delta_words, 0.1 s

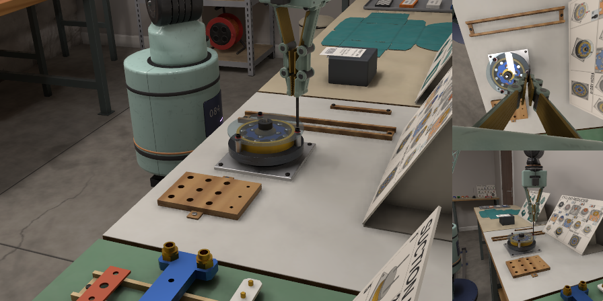R 115 418 1153, 0 100 0, 77 0 -64, 4. Base. Camera 1413, -3 43 90, 100 6 0

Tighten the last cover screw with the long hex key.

R down 1 ccw 17 close 4 B500500500
